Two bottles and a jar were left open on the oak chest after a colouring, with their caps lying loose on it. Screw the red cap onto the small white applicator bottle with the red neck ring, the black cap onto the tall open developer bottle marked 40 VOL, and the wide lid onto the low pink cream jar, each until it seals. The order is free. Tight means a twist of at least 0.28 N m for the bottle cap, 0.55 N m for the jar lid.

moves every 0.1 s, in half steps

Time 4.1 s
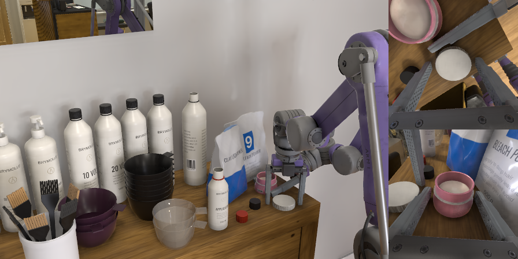C522 R548661521414529459457500590073e629567498 L560663501500600500600500493074e577541423

hold
hold
hold
hold
L500476500500498500500
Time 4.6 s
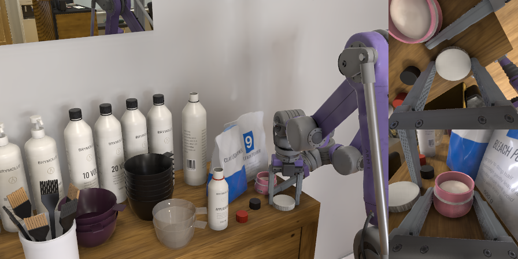C522 R548661521414529459457500590067e629567498 L560662501500600500600500494062e577541423

L501450502500496500500
L500428503500494500500
R503500498 L499420508500494500500
R515500490 L497434531500494500500
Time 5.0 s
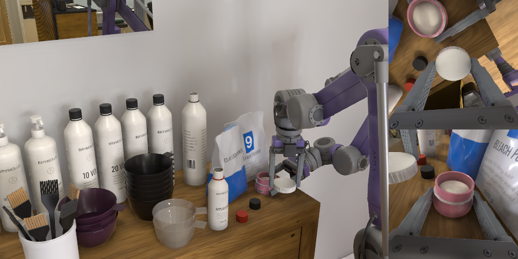C522 R548661520414529459457500590067e629567498 L560647503500600500600500498062e579538415

R529500482 L495458555500494500500
R534500478 L492486567500494500500
R531500481 L493508565502494499500
R518500488 L495526545
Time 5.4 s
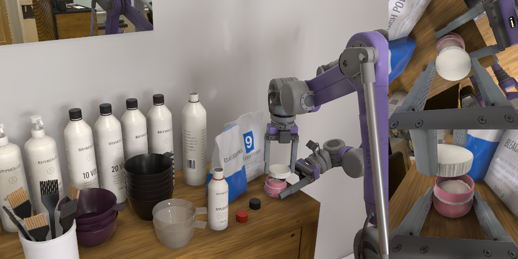C522 R555661516414529459457500590067e631565498 L558645516500600500600500502062e577541423

L498534520
L499524506
hold
hold
